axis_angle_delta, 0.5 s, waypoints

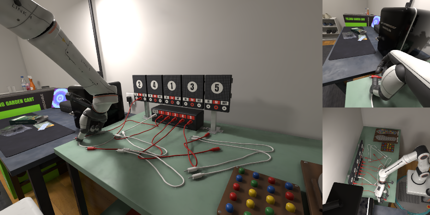R 419 321 778, -41 28 -87, 57 82 0, 5, tips 25 47 154, 26 85 156, 9 62 105, -14 57 94, -30 55 84. Base. Camera 125 -385 1097, 77 58 -28, 59 -81 -6

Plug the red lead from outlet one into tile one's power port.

position: 0.0 0.0 -0.2; rotation: 0.59 -0.71 -0.39 0.1; gripper: 0.0; thumb: -0.1 0.5 0.0; index: 0.0 -0.4 0.0; middle: 0.0 0.0 -0.1; ring: 0.0 0.0 -0.1; little: 0.0 0.0 0.0
base: 0.0 0.0 0.0
